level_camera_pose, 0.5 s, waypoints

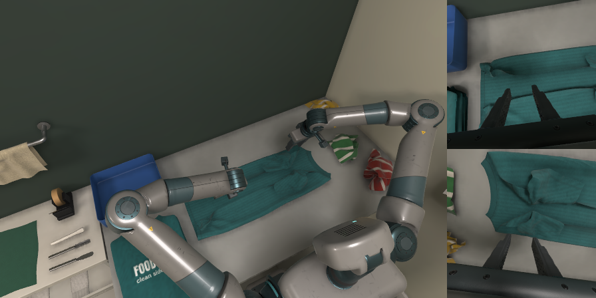R 290 987 766, -13 95 27, -91 0 -42, 50. L -36 989 538, -17 92 35, 91 0 42, 50. Base. Camera 1119, -3 79 61, 100 4 0
R572747442487595527409500458050 L491747384483592535591500542050 B500500500

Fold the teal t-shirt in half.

R580746456498600507409501458050 L544746395496600507590501543050
